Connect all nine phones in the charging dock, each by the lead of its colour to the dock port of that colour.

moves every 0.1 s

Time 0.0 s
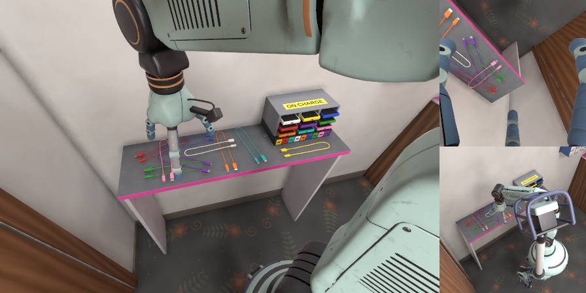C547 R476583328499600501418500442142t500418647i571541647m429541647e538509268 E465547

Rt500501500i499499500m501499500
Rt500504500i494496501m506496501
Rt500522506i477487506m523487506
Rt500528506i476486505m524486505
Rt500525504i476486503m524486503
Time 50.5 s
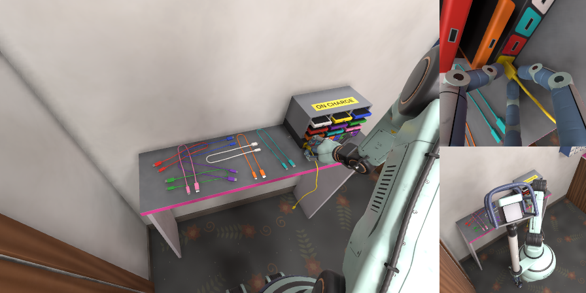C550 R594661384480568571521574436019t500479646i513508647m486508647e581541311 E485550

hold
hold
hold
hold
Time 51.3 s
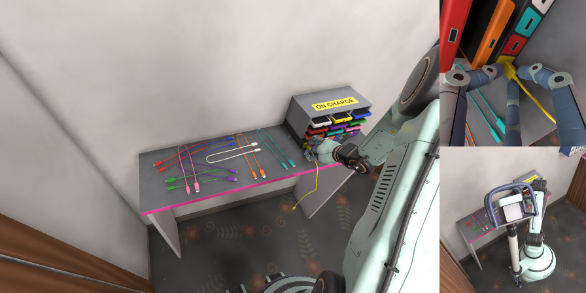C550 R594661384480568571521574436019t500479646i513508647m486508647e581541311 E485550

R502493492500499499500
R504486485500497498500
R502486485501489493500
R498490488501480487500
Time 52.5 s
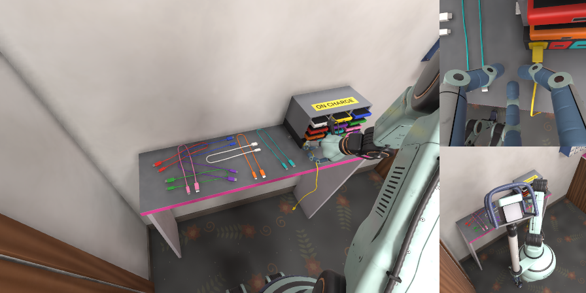C550 R588655376464579550588546492019t500479646i513508647m486508647e579535306 E485550

R493499500502473486500
R493499500502474487500
R493499501502474487500
R492499501502473487500
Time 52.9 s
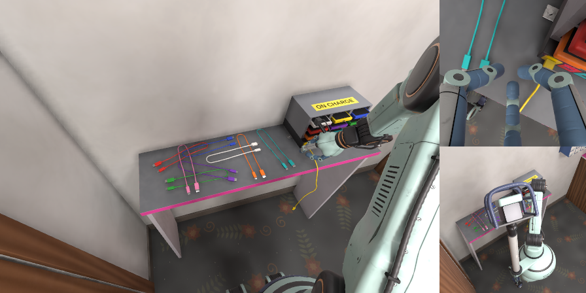C550 R585654376463585538592526530019t500479646i513508647m486508647e576535307 E485550

R492499500502472487500
R492499500502473488500
R492499500502473488500
R492499500501473488500
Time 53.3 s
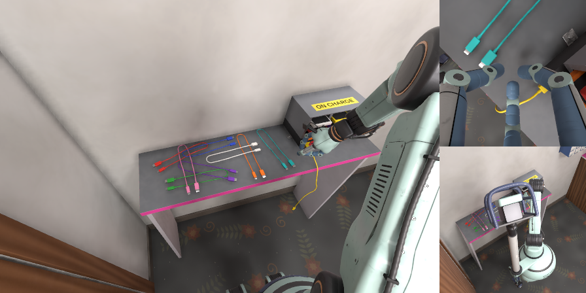C550 R581654376467591526575508566019t500479646i513508647m486508647e572535308 E485550

R492499500501472488500
R492499500501472489500
R492499501501473489500
R491499500500473489500
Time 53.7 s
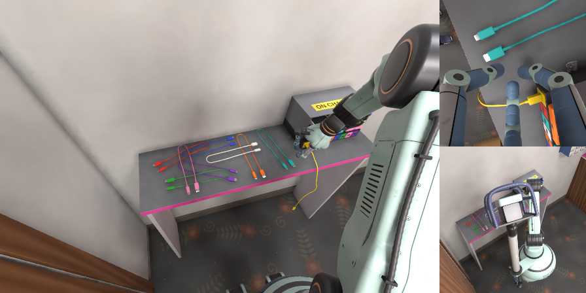C550 R578654375475596515541496591019t500479646i513508647m486508647e567534309 E485550

R491499500500472489500
R491500500499472490500
R490500500499472490500
R490501499499472490500
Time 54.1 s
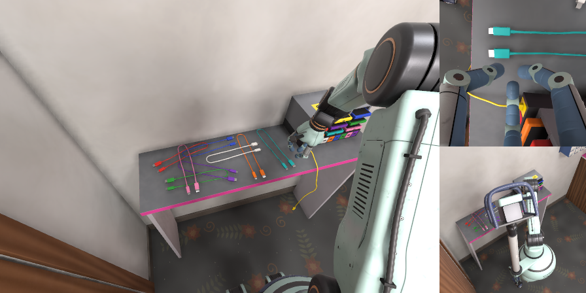C550 R574654375487599506498493600019t500479646i513508647m486508647e562534310 E485550

R490503499498472490500
R491507500497473491500
R494513500498481494500
R498516500499491497500
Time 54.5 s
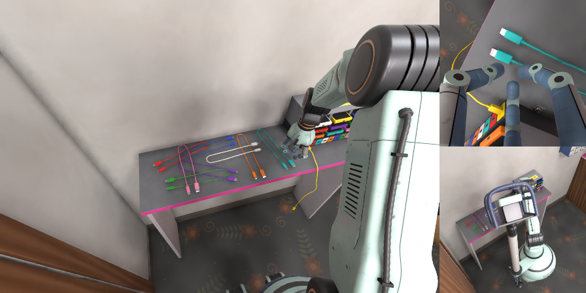C550 R571657375498600501462499592019t500479646i513508647m486508647e558536313 E485550

R500510500499497498500
R500503500
R499500500500500500500
hold
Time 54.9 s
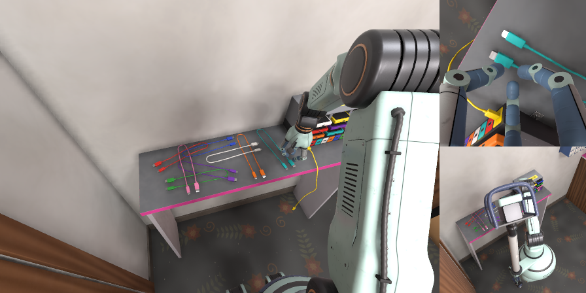C550 R571660375500600500459500591019t500479646i513508647m486508647e557537314 E485550

Rt500489500
hold
hold
hold
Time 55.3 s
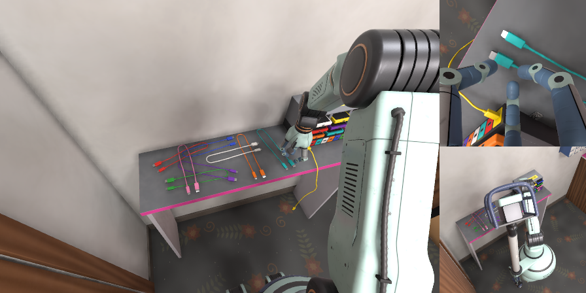C550 R571660375500600500459500591026t500469646i513508647m486508647e557537314 E485550

hold
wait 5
R500506498
R499512496
R499511496
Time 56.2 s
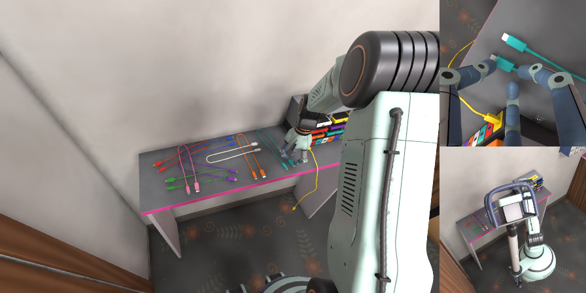C550 R571662374500600500459500591026t500468646i513508647m486508647e557538315 E485550

R500508498
R500505499
R500504499
R500503500
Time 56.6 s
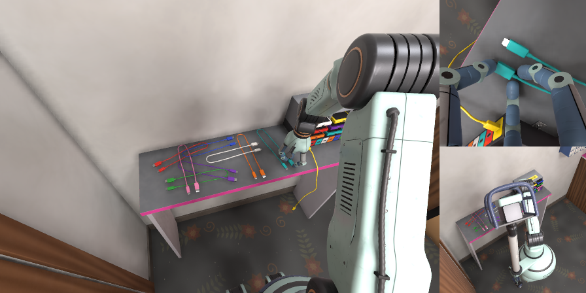C550 R571665373500600500459500591026t500468646i513508647m486508647e558539316 E485550

hold
hold
R500502500i492495499m508495499
Ri489493496m511493496
Rt500501501m510494496
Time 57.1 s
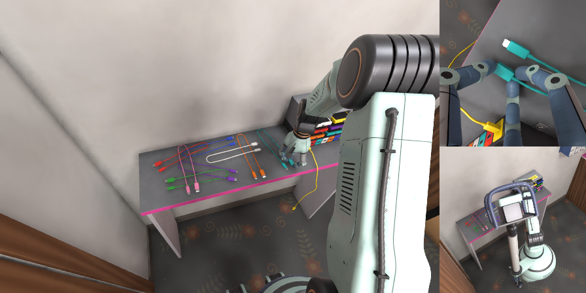C550 R571665373500600500459500591020t500468646i509506646m490506647e558540316 E485550

Rt500502501i487491493m514492493
Rt500504500i484489489m517489489
Ri483488487m518489487
R500502499t500507498i482488485m519488485
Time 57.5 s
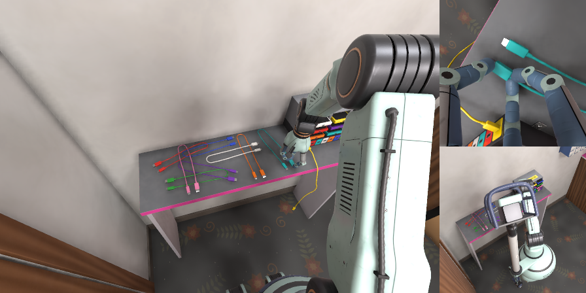C550 R571665374500600500459500591015t500465648i505502644m494502645e558539316 E485550

Rt500510497i481489485m519490485
Rt500513496i481491485m520491485
Rt500504499i497501500m504500499
Rt500507498i497501499m503500499
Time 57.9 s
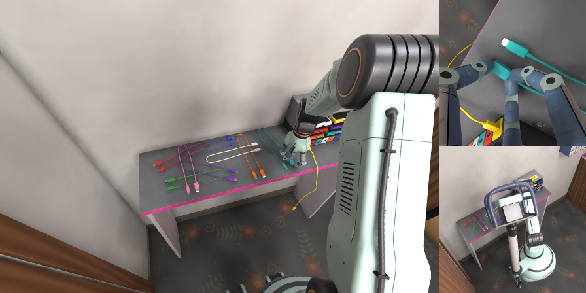C550 R571665374500600500459501591015t500465647i505501644m494502644e557539316 E485550

Rt500509497m504499498
Rt500511497i493497496m508497495
R500500500t500513497i490495494m511494493
R500498500t500514496i488492492m514491490
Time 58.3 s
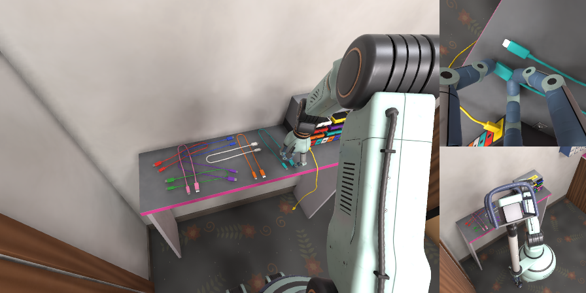C550 R571665373500600499459501591015t500468646i505504645m494504645e557539316 E485550

R500496499t500514496i487491491
R501496499t500508498i486491490m514491490
Rt500504500m514492490
R500499500
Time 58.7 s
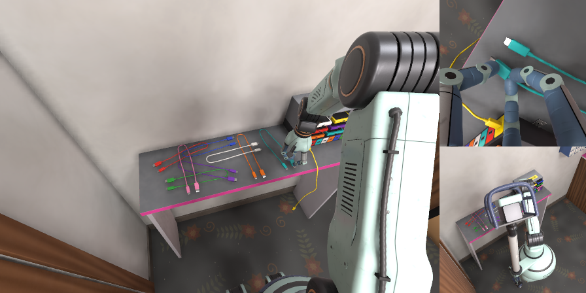C550 R571663373500600500459500591010t500472646i505500644m494501644e558538315 E485550

Rt500495501i497501499m503501499
Rt500493500
Rt500491499
Ri494502497m507501497
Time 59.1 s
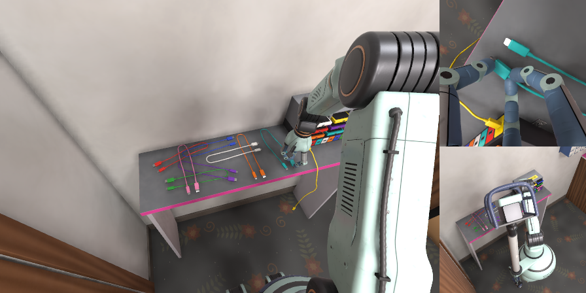C550 R571663373500600500459500591015t500465647i505501644m494501644e557538315 E485550

Rt500501500i491502496m510501496
Rt500504500i489501494m513500493
Rt500505501i489500495m509499496
Rt500503500i494499497m505498497
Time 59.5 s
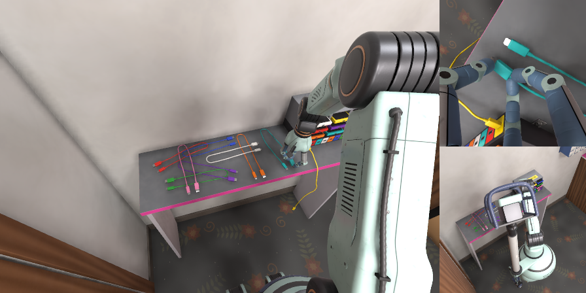C550 R571663373500600500459500591015t500466646i506503644m495503645e557538315 E485550

Ri496499498m504498498
Rm503498498
Ri493498497m506498497
Ri490497495m509497495
Ri487497493m511496493
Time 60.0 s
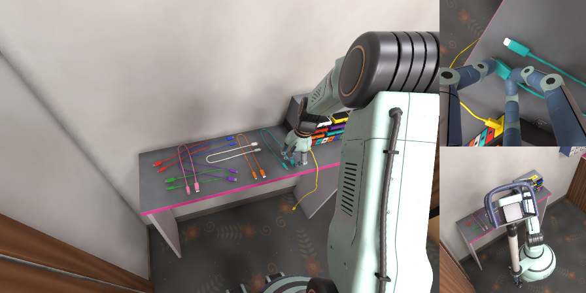C550 R571663373500600500459500591013t500468646i505501644m494502644e557538315 E485550

Ri485496491m509497494
Ri492499496m506499497
Rt500501500i496500498m505500498
Rt500502500i497500499m504500499
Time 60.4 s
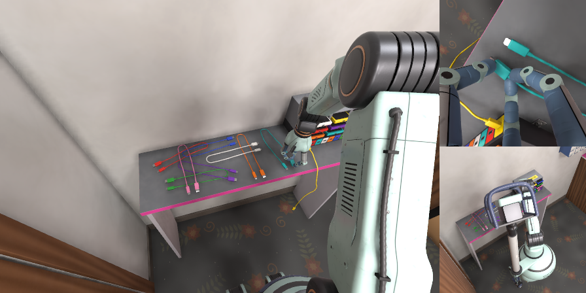C550 R571663373500600500459500591013t500468646i505501644m494501644e557538315 E485550

Rt500503500i496501498m505500498
Rt500512501i493501496m508500496
Rt500507503i490500494m512499494
Rt500508503i488499493m514498492
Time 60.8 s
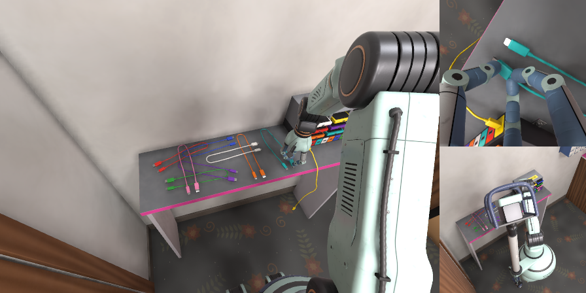C550 R571663373500600500459500591009t500475649i506503644m495503645e557538315 E485550

Rt500508502i490498494m511497494
Rt500509502i494498497m506497497
Rt500512500i496498498m504497498
Rt500518495m504496497
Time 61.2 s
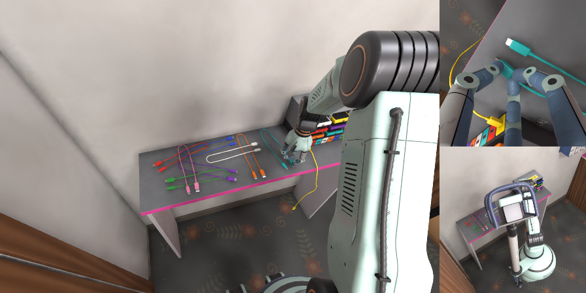C550 R571662373500600499459501591009t500479653i506505645m495505646e557538315 E485550

Rt500526488i492494495m507493494
Rt500526488i489489492m509489492
Rt500526487i489486490m510484490
Rt500526487i491482490m508481490
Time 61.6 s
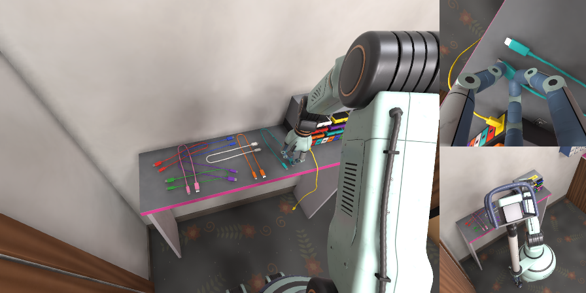C550 R571663373500600499459501591008t500482651i505507645m494507645e557538315 E485550

Ri492481490
hold
R500502500
R500497500
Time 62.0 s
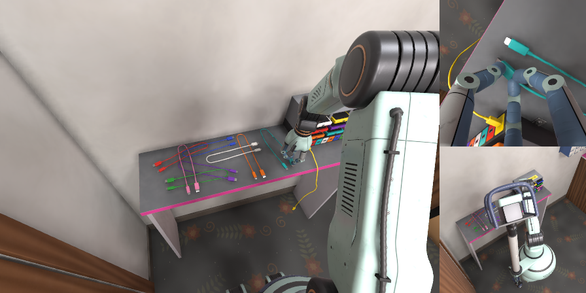C550 R571662373500600499459501591007t500481651i505505645m494505645e557538315 E485550

R500492500
R500489501
R500490501t500519490m507487492
R500494500i493489494m508486492
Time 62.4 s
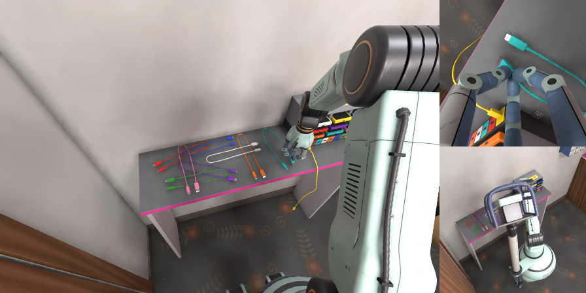C550 R571658373500600500459500591002t500489648i507505646m493505646e557536313 E485550

Rt500517492
Rt500515493i492489493m509486491
Rt500512494i490489491m510488491
Rt500515491i491491493m507490493
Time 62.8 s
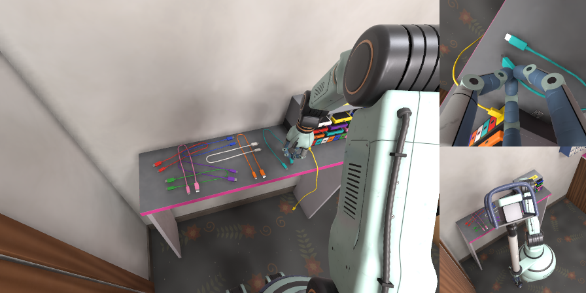C550 R571658373500600500459500591000t500492647i510503647m493502645e557535312 E485550

hold
hold
Rt500515492
R500496500
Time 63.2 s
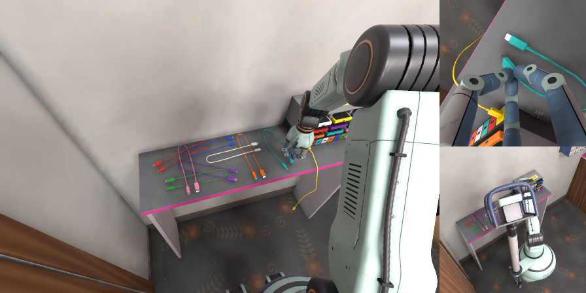C550 R571658373500600500459500591000t500493646i510504647m493502645e557535312 E485550

R500484500501500500500
R500471500502500500500
R500461500503500500500
R500455500503500499500
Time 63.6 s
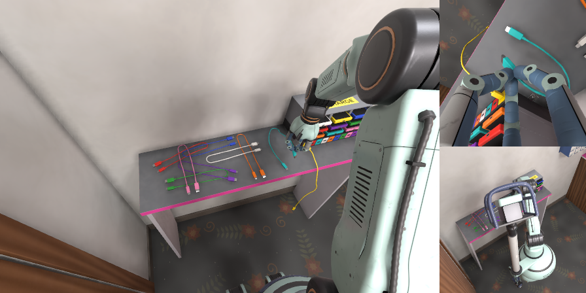C550 R571644373500600504459497591000t500493646i510504647m493502645e556529306 E485550

R500452500504500499500
R500453500504500499500
R500454500504500499500
R500452500505500499500
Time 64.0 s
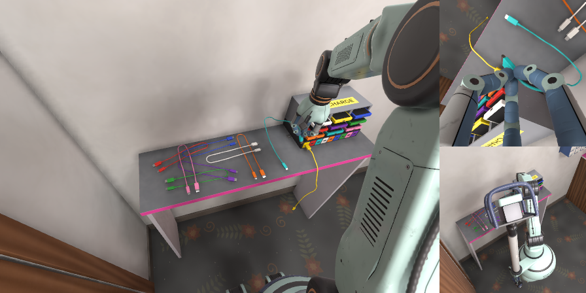C550 R571623373502599510459491591000t500493646i510504647m493502645e553521294 E485550

R500453500505500500500
R500453500505500500500
R501453500505500499500
R500454500505500499500
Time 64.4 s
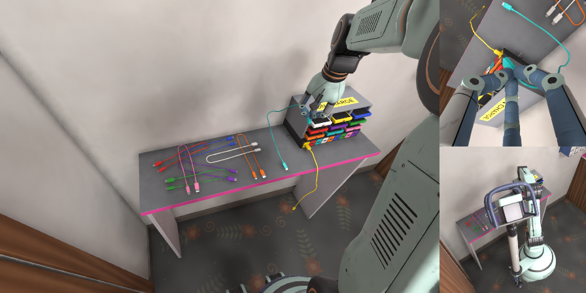C550 R571602373503598518459484590000t500493646i510504647m493502645e551515282 E485550

R500453500505500499500
R500453501505500499500
R500453501505500500500
R500453500504500500500
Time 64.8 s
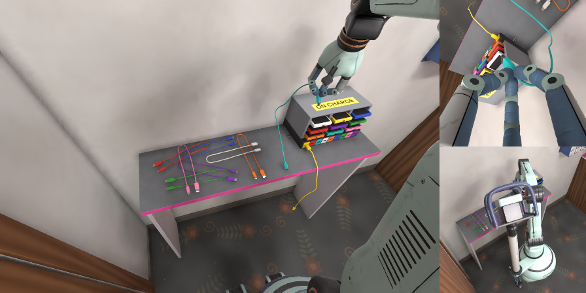C550 R571581373504597526458478588000t500493646i510504647m493502645e550512274 E485550

R500453500504500499500
R500453501504500499500
R500453501
R500455501501500500500
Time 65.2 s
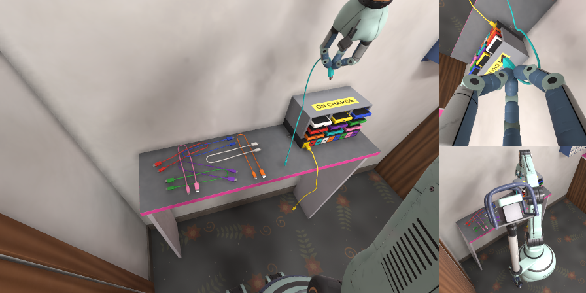C550 R571560373505595530458475587000t500493646i510504647m493502645e549511270 E485550

R501460501
R500469501
R500484500
R500496500
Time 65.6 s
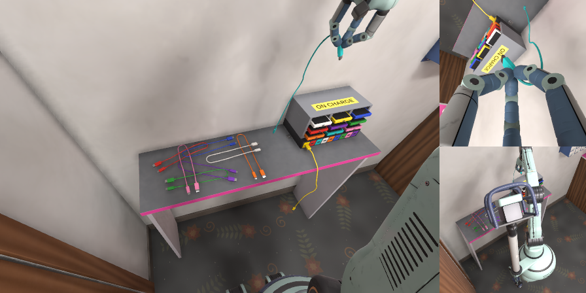C550 R571549373505595530458474587000t500493646i510504647m493502645e550512272 E485550

hold
hold
hold
hold
